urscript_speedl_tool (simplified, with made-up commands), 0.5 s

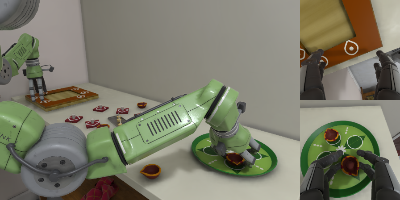R 241 327 515, 45 76 47, 72 0 -69, 33, tips 18 -25 147, 18 24 146, -18 27 147, -18 -27 147. L -567 293 1026, 2 100 4, 34 3 -94, 126, tips 18 74 147, 18 -74 147, -18 -74 147, -18 74 147. Base. Camera 360, 0 31 95, 100 1 0

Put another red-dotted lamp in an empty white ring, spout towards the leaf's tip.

right: speedl(in_tool([0.000, 0.000, 0.000, 0.00, 0.00, 0.00]), a=5)
right: rq_move(159)
right: set_thumb([0.000, -0.017, 0.001])
right: set_index([0.000, 0.017, 0.000])
right: set_middle([0.000, 0.015, 0.002])
right: set_ring([0.000, -0.016, 0.001])
left: speedl(in_tool([0.000, 0.000, 0.000, 0.00, 0.00, 0.00]), a=5)
left: rq_move(0)
left: set_thumb([0.000, 0.000, 0.000])
left: set_index([0.000, 0.000, 0.000])
left: set_middle([0.000, 0.000, 0.000])
left: set_ring([0.000, 0.000, 0.000])
set_base([0.000, 0.000, 0.000])
